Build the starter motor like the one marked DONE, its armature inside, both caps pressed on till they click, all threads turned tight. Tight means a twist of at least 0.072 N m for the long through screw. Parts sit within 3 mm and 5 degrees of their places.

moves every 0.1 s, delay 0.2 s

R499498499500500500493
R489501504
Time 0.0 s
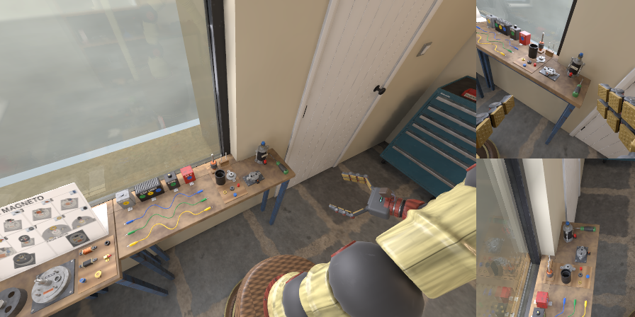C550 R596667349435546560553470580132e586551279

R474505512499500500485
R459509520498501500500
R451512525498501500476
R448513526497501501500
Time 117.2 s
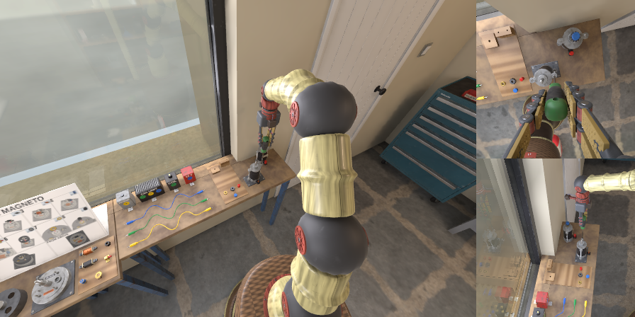C550 R530666417500600500592500540031e536554320

R498498499500442500500
R499498499500441501500
R499498498500440501500
R499498497500440500500
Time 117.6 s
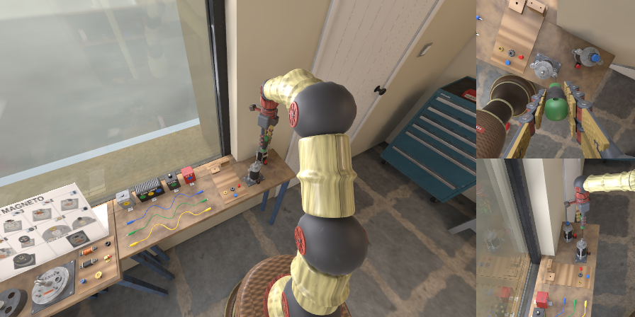C550 R530666417501600500539500592031e536554320

R499498497500441500500
R499498497500441500500
R500498497500441500500
R500498497500440500500
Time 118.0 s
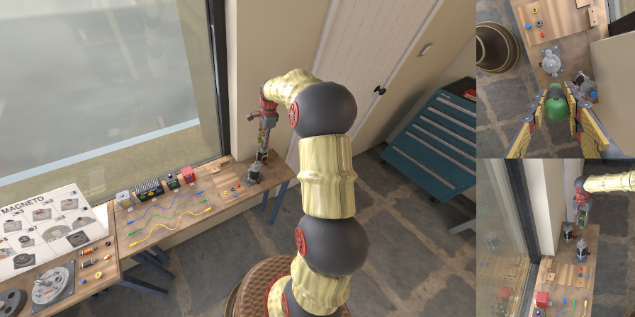C550 R529666416500600500455500589031e536554320

R501498497500440500500
R501498497499441500500
R502498497499441500500
R502499498500440500500
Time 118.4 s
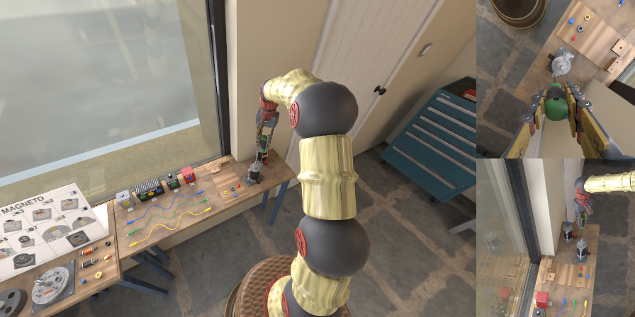C550 R529666416500600500403500523031e536553319

R502499498500440501500
R502498498500441500500
R503498498500441500500
R502498499500441500500
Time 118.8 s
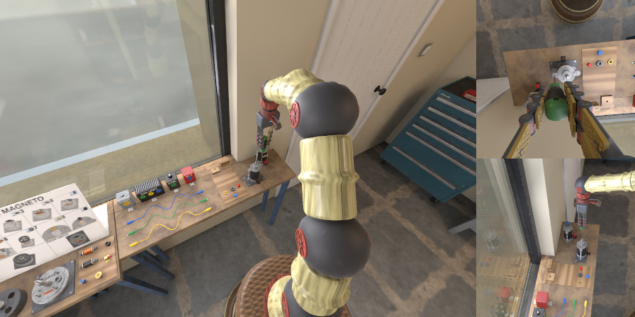C550 R530666415500600500420499440031e536553319

R502498499500440500500
R502498500500442500500
R502498500500453501500
R501499500500466501500
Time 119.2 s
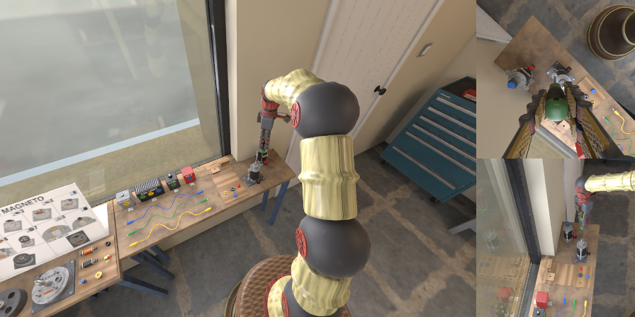C550 R530666415500600500495500400031e536554319

R501502499500481500500
R500504499
R500506499
R500505499500502500500
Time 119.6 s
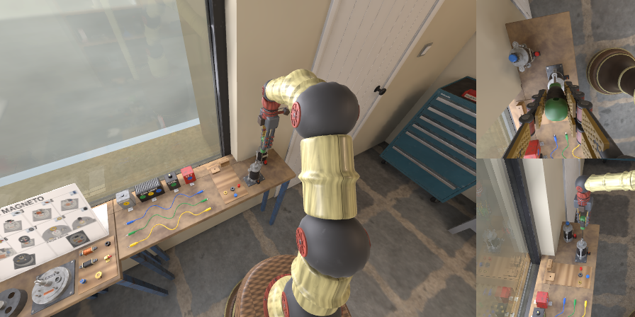C550 R531667416500600499536499407031e536554320

R500505498500512500500
R499505497500525500500
R499505497500541500500
R499505497500553500500
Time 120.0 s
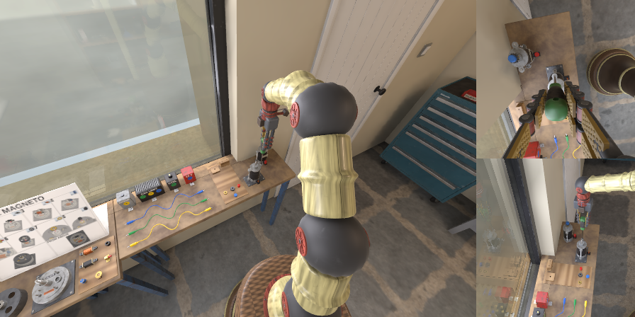C550 R531667416500600500525500403031e536554321

R499505498500559501500
R499505498500561501500
R499505498500561500500
R498505498500560500500
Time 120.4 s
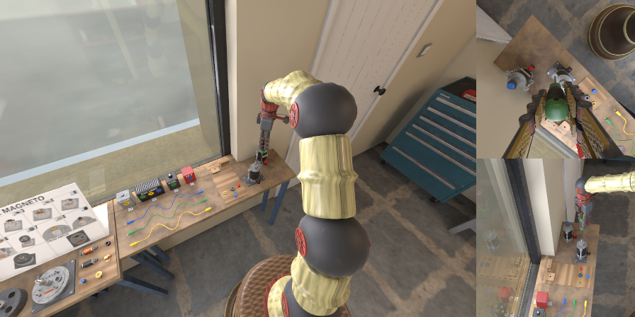C550 R530667416500600500452500412031e536554321

R499505498500560500500
R499505498500561501500
R499505498500561501500
R499505499499560501500
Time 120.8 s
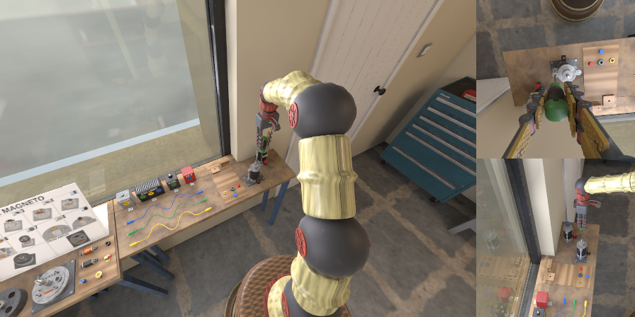C550 R529667416501600501402501481031e536554320

R500505499499560501500
R500505499500561501500
R500505499501561501500
R500505499501560501500
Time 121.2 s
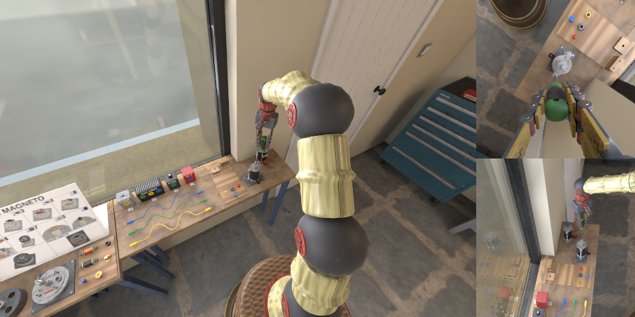C550 R529667417501600500422501563031e535555321

R501505500501560501500
R501505500501560501500
R502505499501561501500
R502505499502561501500
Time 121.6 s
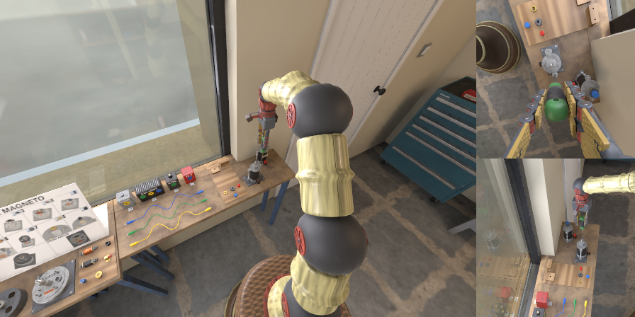C550 R529668418502600499498501600031e535556323

R503505498502560501500
R503505498501558500500
R502505498501549500500
R502505498500536500500
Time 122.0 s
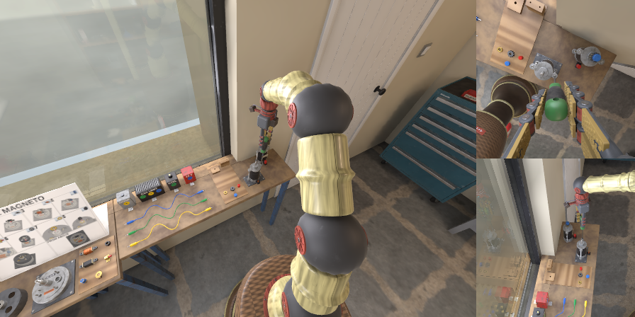C550 R530668418500600500575500566031e536556322

R501505498500520500500
hold
Re499498505
hold
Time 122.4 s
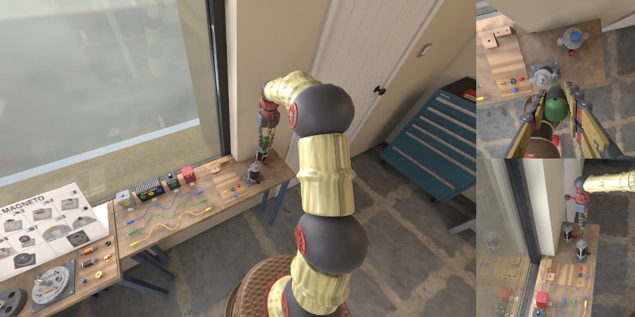C550 R530668418500600499596500529031e536556322

hold
R501499498
R501494498500498500500
R500493498500485500500
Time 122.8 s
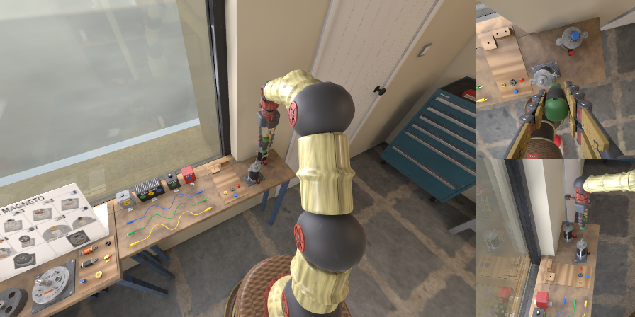C550 R530668418500600500596500529031e536555322

R499493498501469500500
R499496498500454500500
R499497498500445500500
R498499499500441501500
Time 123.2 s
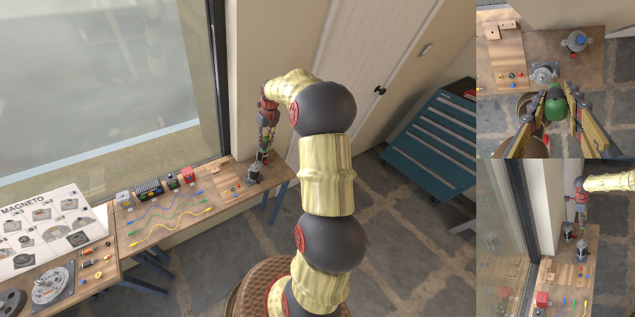C550 R530666417501600500583499556031e536554320

R498499499500440501500
R499499498500439500500
R499498497500439500500
R499498496500440500500
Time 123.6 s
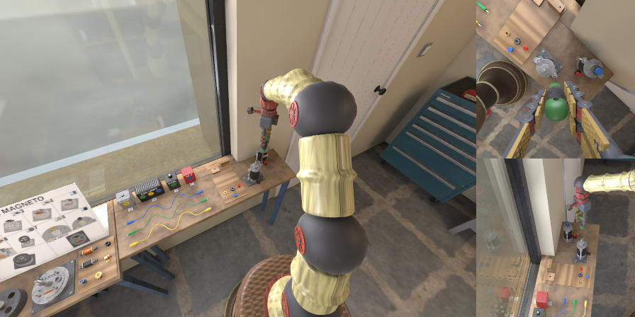C550 R529666417500600500511500599031e536554320

R499498496500440500500
R500498496500440500500
R501498497499440500500
R502498497499439500500
